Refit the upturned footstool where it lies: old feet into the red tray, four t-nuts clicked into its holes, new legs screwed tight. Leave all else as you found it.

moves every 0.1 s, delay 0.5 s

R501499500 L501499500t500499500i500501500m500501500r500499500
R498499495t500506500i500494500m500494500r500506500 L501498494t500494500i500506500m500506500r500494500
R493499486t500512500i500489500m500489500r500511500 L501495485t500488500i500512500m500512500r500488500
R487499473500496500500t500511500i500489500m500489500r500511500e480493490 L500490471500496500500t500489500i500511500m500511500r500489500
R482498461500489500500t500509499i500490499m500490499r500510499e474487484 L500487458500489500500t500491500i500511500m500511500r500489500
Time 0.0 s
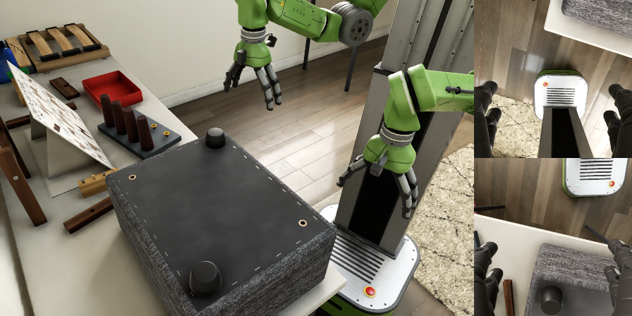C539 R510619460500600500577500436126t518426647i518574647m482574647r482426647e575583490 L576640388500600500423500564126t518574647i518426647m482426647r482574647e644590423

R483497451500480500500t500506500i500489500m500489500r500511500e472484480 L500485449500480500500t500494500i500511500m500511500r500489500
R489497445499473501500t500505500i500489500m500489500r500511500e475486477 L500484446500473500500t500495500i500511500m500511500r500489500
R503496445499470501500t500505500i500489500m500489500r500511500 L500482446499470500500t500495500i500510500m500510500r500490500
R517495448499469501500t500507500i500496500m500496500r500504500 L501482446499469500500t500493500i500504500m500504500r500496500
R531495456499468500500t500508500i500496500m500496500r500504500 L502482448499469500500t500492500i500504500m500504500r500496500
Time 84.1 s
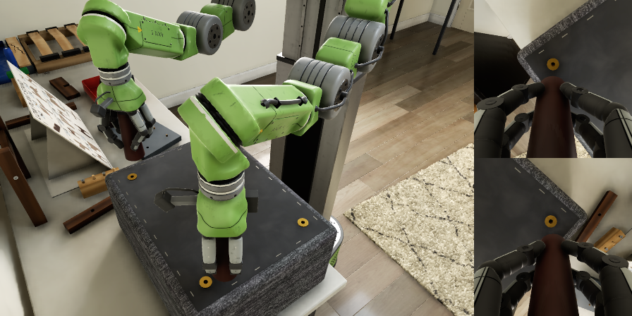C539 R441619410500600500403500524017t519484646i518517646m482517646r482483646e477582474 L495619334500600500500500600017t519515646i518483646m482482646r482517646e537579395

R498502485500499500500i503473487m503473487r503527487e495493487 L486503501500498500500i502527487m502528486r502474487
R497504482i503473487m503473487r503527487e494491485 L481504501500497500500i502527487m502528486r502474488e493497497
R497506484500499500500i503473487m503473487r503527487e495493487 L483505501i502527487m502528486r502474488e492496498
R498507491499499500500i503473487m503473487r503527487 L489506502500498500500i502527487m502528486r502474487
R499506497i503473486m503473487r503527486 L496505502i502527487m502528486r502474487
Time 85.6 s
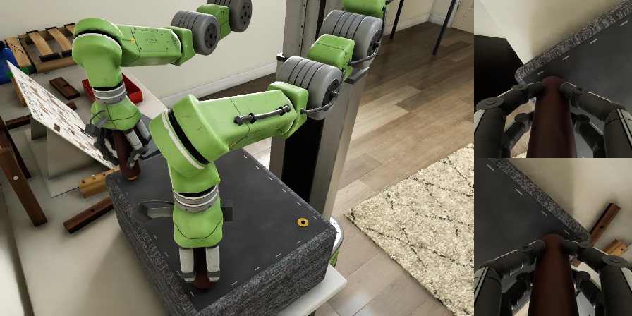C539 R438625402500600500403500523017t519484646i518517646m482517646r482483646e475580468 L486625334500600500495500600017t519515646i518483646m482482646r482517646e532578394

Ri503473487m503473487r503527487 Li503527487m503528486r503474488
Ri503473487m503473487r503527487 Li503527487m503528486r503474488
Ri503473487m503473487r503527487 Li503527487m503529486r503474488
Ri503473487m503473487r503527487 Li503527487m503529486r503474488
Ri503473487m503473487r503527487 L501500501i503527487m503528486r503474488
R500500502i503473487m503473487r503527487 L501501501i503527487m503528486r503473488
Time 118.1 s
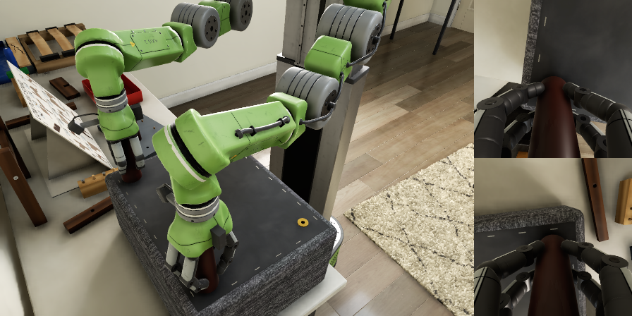C539 R439629401500600500469500595017t519484645i518517646m482518646r482482646e475577469 L486629334499600500583501555020t519518646i518482646m482484646r482518646e533583394

R500499501500558501500 L501498502499558500500
R500499501500557500500 L501498501499558500500
R500499501500558500500 L501498501500558500500
R500499501500558501500 L501498501500558500500
R500499501500558501500 L501498501499558500500
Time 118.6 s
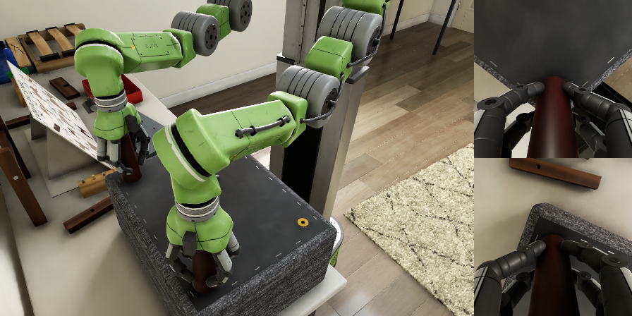C539 R439629402500600500567500574017t519484645i518517646m482518646r482482646e475581469 L486629334500600500590500456019t519518645i518482646m482484646r482517645e532582394

R500499501500557500500 L502498501499558500500
R500499501500557500500 L501498501499557500500
R500499501500558500500 L501498501500558500500
R500499501500558500500e498503497 L501498500499558500500e499497499
R500499501500558500500 L501498500499558500500
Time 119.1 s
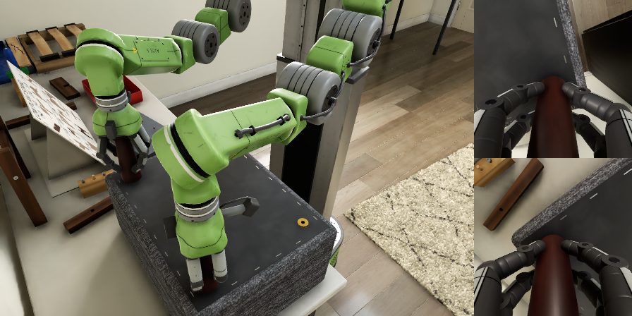C539 R439629402500600500598500480017t519484645i518517646m482518646r482482646e474586468 L486629334500600500508500400019t519518645i518482646m482484646r482517645e533580395

R500499501500558500500e498501497 L501498500499557500500
R500499501500556500500r500528487 L501498500500555500500
R498499501500551500500t499514494e498497498 L501498500500550501500i501528487m501525488r501475488e499494498
R496499501500538501500t499511495r500532485 L501498500499537501500
R494498502500521501500i500481489 L500498498499520500500
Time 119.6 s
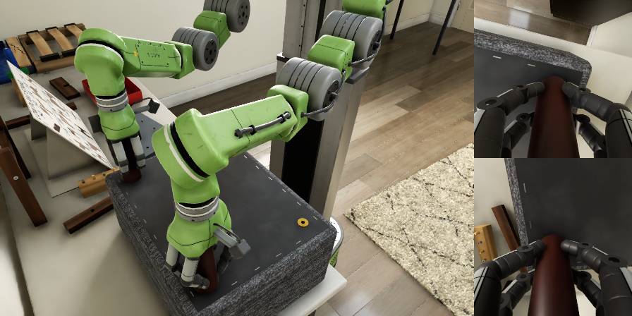C539 R439629402500600500534500406017t519484645i518517646m482518645r482483646e474590467 L486629334500600500419500442019t519518645i518482646m482484646r482518645e533579395

Rt500506497 L499498497
R494499502500503500500i500485491 Li500528487r500479490
hold
hold
R494499503500514501500
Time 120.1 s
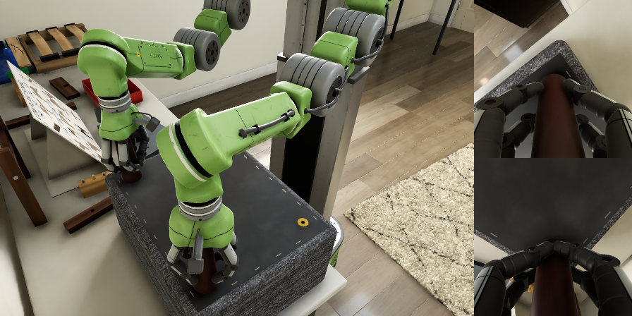C539 R440629401500600500465500406000t519494641i518506643m482523646r482479647e474590466 L487629335499600501400499508020t523518645i518481646m482490645r482515644e533577395

R494499503500527501500
R494499503500533501500m500467486
R493499503500532500500
R493499503500521500500
hold
